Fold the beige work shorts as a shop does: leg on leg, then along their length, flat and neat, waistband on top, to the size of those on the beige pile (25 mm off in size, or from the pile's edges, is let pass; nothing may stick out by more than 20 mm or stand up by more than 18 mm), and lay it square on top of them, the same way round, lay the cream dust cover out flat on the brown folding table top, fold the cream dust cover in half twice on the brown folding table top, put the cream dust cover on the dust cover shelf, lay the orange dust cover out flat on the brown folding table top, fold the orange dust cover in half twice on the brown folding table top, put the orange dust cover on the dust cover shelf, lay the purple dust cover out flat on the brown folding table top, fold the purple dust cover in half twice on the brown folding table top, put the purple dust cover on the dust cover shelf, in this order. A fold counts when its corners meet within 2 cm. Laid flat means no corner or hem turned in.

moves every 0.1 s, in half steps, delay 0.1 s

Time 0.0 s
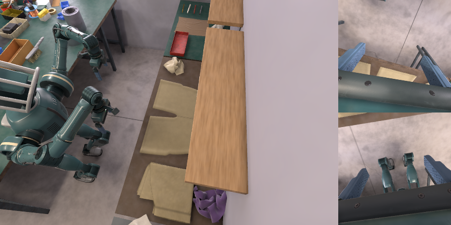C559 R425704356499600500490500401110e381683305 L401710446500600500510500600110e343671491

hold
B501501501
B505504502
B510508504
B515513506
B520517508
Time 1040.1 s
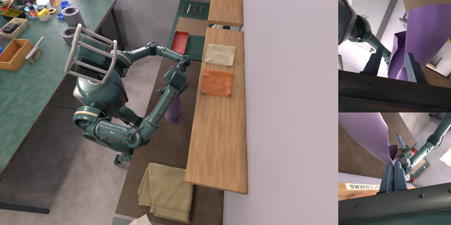C559 R507681400493577563429452551002e469686327 L502726431450520416586524455045e472729524

hold
L500500500
hold
hold
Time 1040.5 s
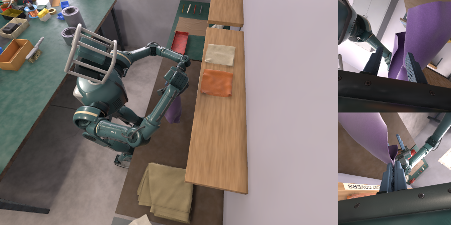C559 R508681400492578563428452550002e469686328 L502726431450520416586524455045e472729524

hold
hold
hold
hold
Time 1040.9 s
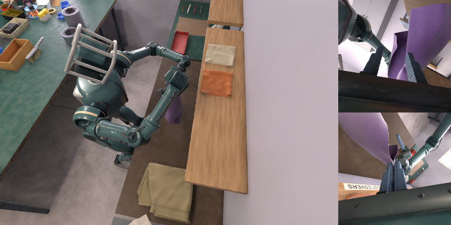C559 R508681400492578563428452550002e469686328 L502726431450520415586524455045e472729524

hold
hold
hold
hold
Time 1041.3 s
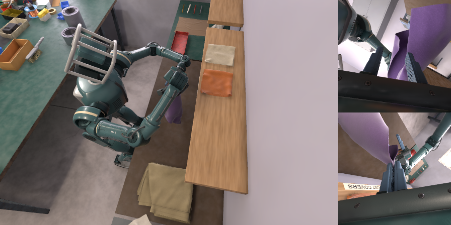C559 R508681400492578563428452550002e469686328 L502726431450520415586524455045e472729524

hold
hold
hold
hold
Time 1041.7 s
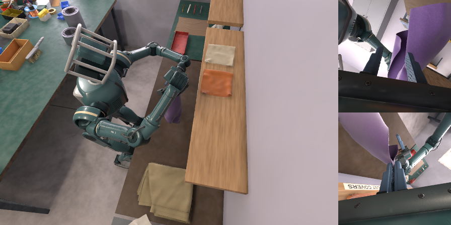C559 R508681400492578563428452550002e469686328 L502726431450520415586524455045e472729524

hold
hold
hold
hold
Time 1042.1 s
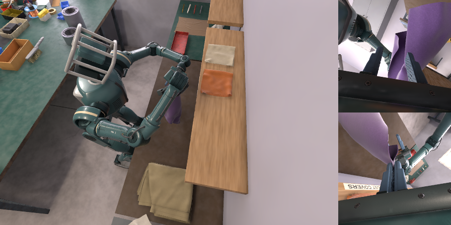C559 R508681400492578563428452550002e469686328 L502726431450520415586524455045e472729524

hold
hold
hold
hold
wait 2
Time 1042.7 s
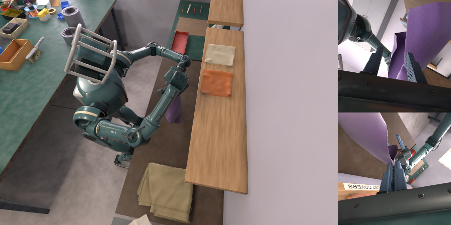C559 R508681400492578563428452550002e469686328 L502726431450520415586524455045e472729524

hold
hold
hold
hold
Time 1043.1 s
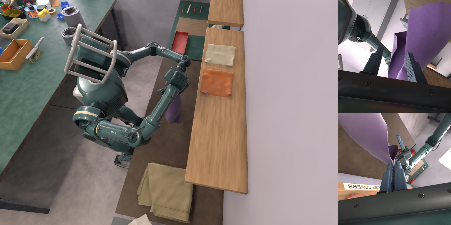C559 R508681400492578563428452550002e469686328 L502726431450520415586524455045e472729524

hold
hold
hold
hold
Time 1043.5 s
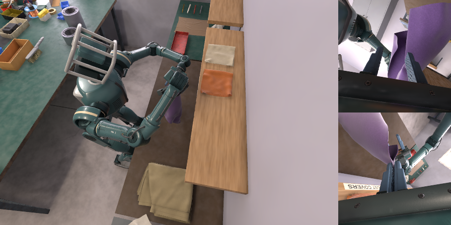C559 R508681400492578563428452550002e469686328 L502726431450520415586524455045e472729524

hold
hold
hold
hold
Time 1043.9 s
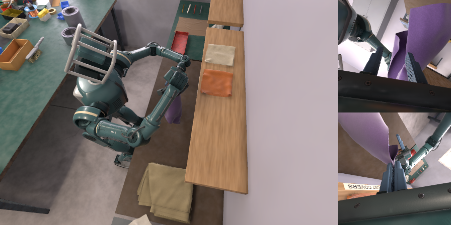C559 R508681400492578563428452550002e469686328 L502726431450520415586524455045e472729524

hold
hold
hold
L494500501500498500493
L484500505500492500500
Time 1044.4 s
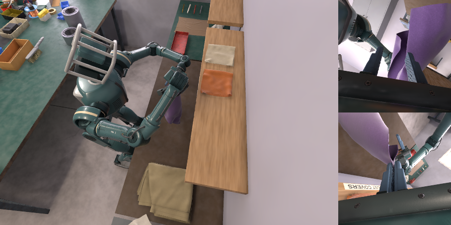C559 R508681400492578563428452550002e469686328 L502726431450520415586524455045e472729525

L476500507500484500500
L472502507500480500500
L472502504499480498500
L473500502501478497500
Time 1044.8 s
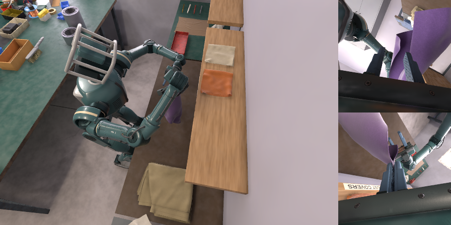C559 R508681400492578563428452550002e469686328 L497727432461520410591523466038e462727533

L476500498501478497500
L478500494499478498500
L482500489499480498500
L486502487500484500500
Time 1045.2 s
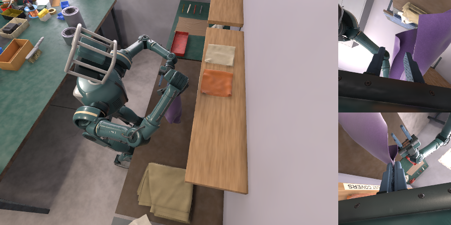C559 R508681400492578563428452550002e469686328 L492727431477520405596522481038e453723539

L491500489500488500500
L495500491499490498500
hold
hold
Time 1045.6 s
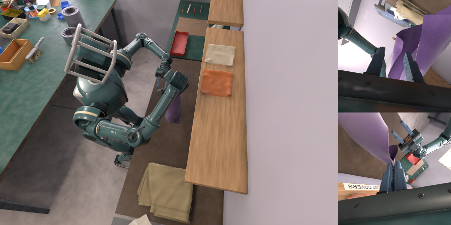C559 R508681400492578563428452550002e469686328 L490727429486520403597521490038e451721540

L500500500
hold
hold
hold
hold
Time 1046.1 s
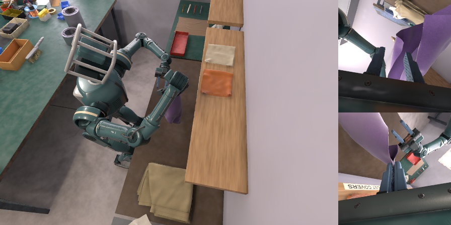C559 R508681400492578563428452550002e469686328 L490727429486520403597521490038e451721540

hold
hold
hold
hold
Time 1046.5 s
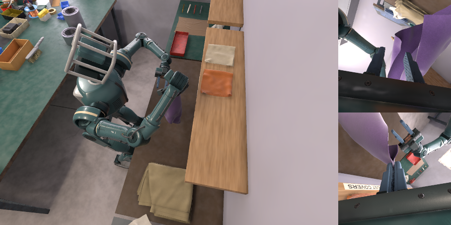C559 R508681400492578563428452550002e469686328 L490727429486520403597521490038e451721540

L500500500500500500492
L500500493
L503500485502500499500
L503500477501498497500
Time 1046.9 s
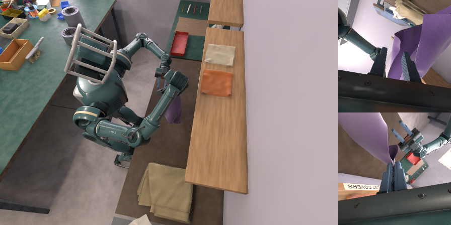C559 R508681400492578563428452550002e469686328 L490727427486521403597520490030e452722540

L505498472501498497500
L504498470502498496500
L504498470501498495500e524500486
L503498468501498495500
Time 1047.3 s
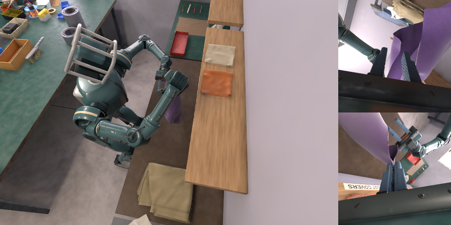C559 R508681400492578563428452550002e469686328 L491726421488522403598518491030e457724537

L504498470502498496500
L503498473501498497500
L503498477501498497500
L503500482
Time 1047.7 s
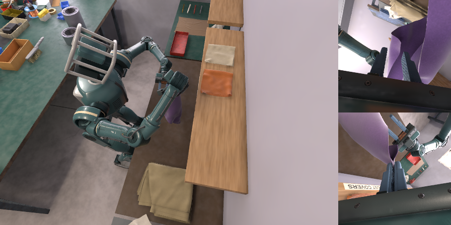C559 R508681400492578563428452550002e469686328 L492726415489523403599515493030e462724533

L504500486501498497500
hold
hold
hold
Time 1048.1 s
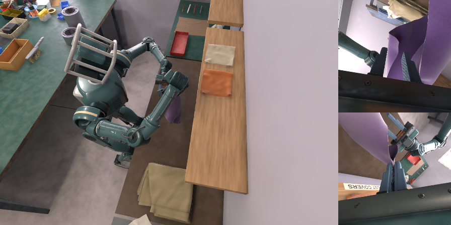C559 R508681400492578563428452550002e469686328 L492726413491524403599514494030e464725532

L500502496500500500503
L498506489
L498508485500500500495
L496508481
L494508478
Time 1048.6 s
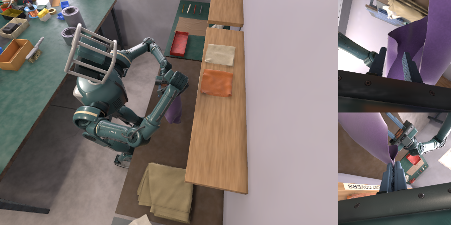C559 R508681400492578563428452550002e469686328 L492727410490524403599514494028e466726531

L496508477
L498508480
L498508485
L497506488
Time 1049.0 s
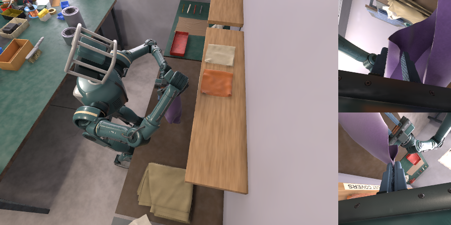C559 R508681400492578563428452550002e469686328 L491729406490524403599514494028e469727528

L498504492
hold
hold
L500500500
hold
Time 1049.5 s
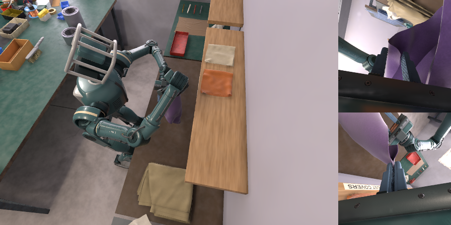C559 R508681400492578563428452550002e469686328 L491730404491524403599514494028e470727527

L500500500500502500497
L501502497500502500497
L501504495
L500506496500500500497
L501506497
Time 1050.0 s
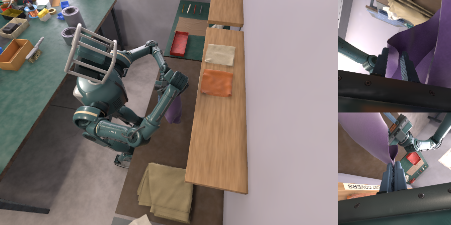C559 R508681400492578563428452550002e469686328 L491730404490524403599514493022e470728526

L502502499500500500497
hold
L500500500500500500497
hold
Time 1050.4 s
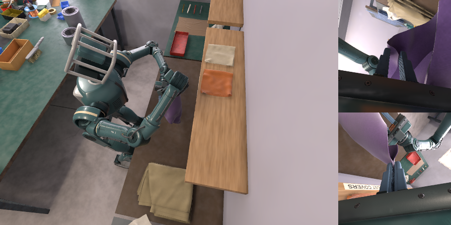C559 R508681400492578563428452550002e469686328 L491731403490524403599514493016e470728526

L500500500500500500497
hold
L500500500500500500497
hold
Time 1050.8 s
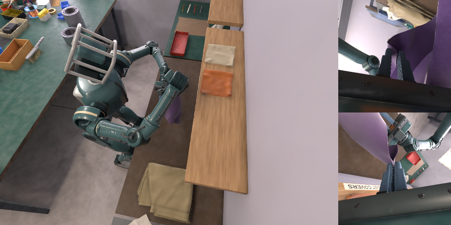C559 R508681400492578563428452550002e469686328 L491731403490524403599514493010e470728526

L500500500500500500497
hold
L500500500500500500497
hold
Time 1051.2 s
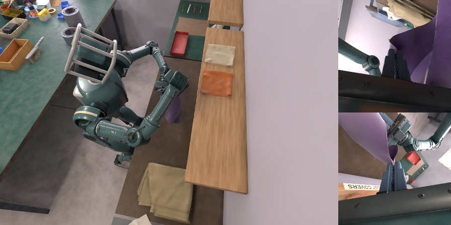C559 R508681400492578563428452550002e469686328 L491731403490524403599514493002e470728526

hold
hold
hold
L500500500500500500506
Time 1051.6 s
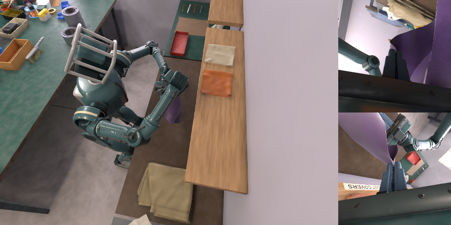C559 R508681400492578563428452550002e469686328 L491731403490524403599514493002e470728526

R499500498501502502505 L499500503502500499505
R495500496501508506500 L501498509503500498500
R492500491502516511500 L502494515508502498500
R490498487501524518500 L503490521511502496500
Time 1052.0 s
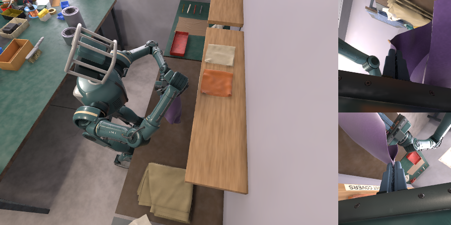C559 R507681400492577563432450553002e468686326 L491731405490526404599513493002e470726527

R490498487502528520500 L504488523513502495500
R493498488502530520500 L503486526513504495500
R490500487500530521500 L503486526515504494500e499472505
R490500487500528521500 L505486525515504494500e498472508
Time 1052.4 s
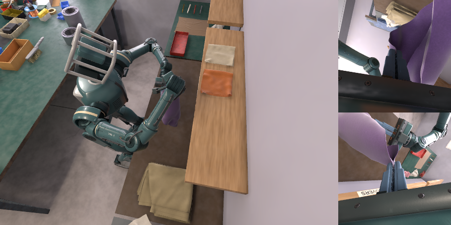C559 R505681397495576565453441565002e466687321 L492728410489536407599510492002e469721529

R490498490502528520500 L505484525513502495500
R491498489502530520500e483496475 L503482526513502495500
R490500490502530520500e481494474 L503482526513504495500
R491500492502528520500 L503482526513504495500
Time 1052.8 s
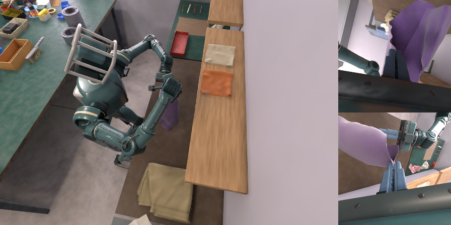C559 R503680394499574567478435572002e463686316 L493724416489546412599507491002e468716531

R492500493502528520500 L503480526515504494500
R491500496500528521500 L503480526515502494500
R491500496503530521500 L503480526517502493500
R489502497506528522500 L504478528518500492500
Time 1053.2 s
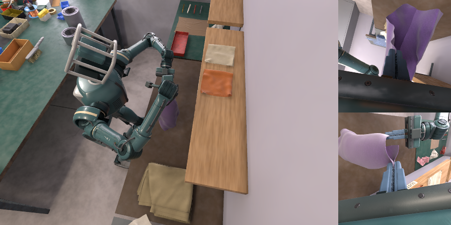C559 R501680393502574567504433574002e460686312 L493720421489556418599504489002e468713531

R491506496506528522500 L504476528521500488500
R491512496506526522500 L505476529523498487500
R490516499506526522500e482506476 L505474532523498487500
R490520499506528522500 L505472532521500488500
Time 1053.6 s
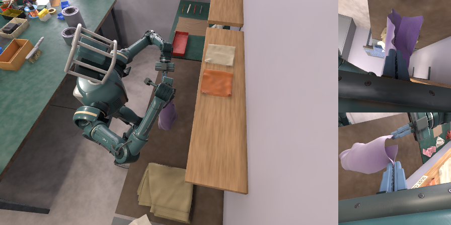C559 R499682393504571570531432567002e457688308 L494715428495569428599497490002e469707530

R487522498508528521500 L505470532521500488500
R490526499508526521500 L505468529523498487500
R490526499506526522500 L504468528523498487500
R490526499506526522500 L504468528523498487500
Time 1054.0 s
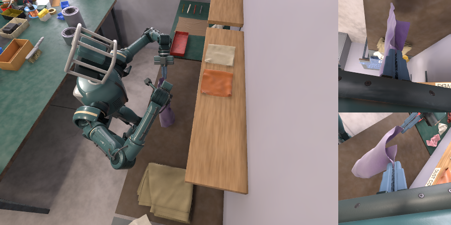C559 R496687392508569572554437555002e453690303 L495708435502580440599489490002e471701528

R491528501506526522500 L505468525521500488500
R493530500506528522500 L505470520522500490500
R495528499508528521500e477504481 L506470518524498489500
R494526501509526523500 L504470514523496487500e507458480
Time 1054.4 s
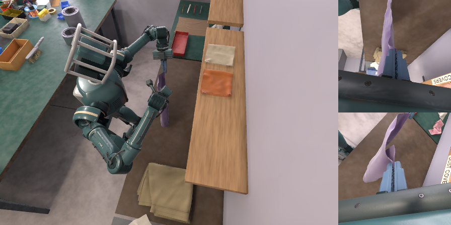C559 R495694392511567573574445539002e449692298 L496701440510588454598483488002e474695524

R494526506510524525500 L503470512521496488500e505460481
R494530510511522524500 L502470511519496489500
R497534518511522524500 L502470508519496489500
R496534525511524524500 L502470508519496489500
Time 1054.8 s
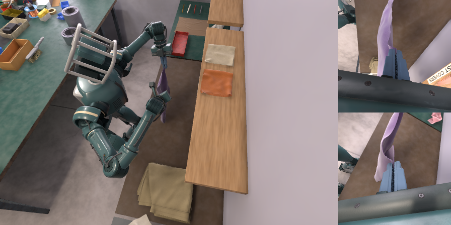C559 R493700394513564576588458520002e447695296 L497694443519593469596476488002e475686519

R497534532514524524500 L501470509519496489500e493456483
R499534538514522524500 L500472507517496490500e484450488
R499534542513520523500 L500472507516496488500e481452488
R499534542512520521500 L500476507516496488500e481456488
